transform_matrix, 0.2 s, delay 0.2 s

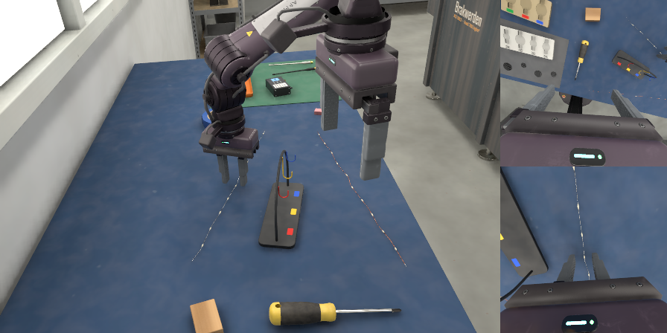R 591 -411 876, 0 0 -100, 84 -54 0, 32. L 498 -48 1153, 0 0 -100, 0 -100 0, 110. Camera 698 374 1428, -15 -82 -55, -97 22 -7
right matrix: 0.539 0.842 -0.003 0.591 0.842 -0.539 0.001 -0.411 -0.001 -0.003 -1.000 0.876; gripper: 0.032
left matrix: 1.000 0.000 -0.002 0.498 0.000 -1.000 0.002 -0.048 -0.002 -0.002 -1.000 1.153; gripper: 0.110

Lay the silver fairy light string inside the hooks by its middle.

right matrix: 0.539 0.842 -0.001 0.591 0.842 -0.539 -0.001 -0.410 -0.001 -0.001 -1.000 0.860; gripper: 0.018
left matrix: 1.000 0.000 -0.001 0.497 0.000 -1.000 0.001 -0.048 -0.001 -0.001 -1.000 1.153
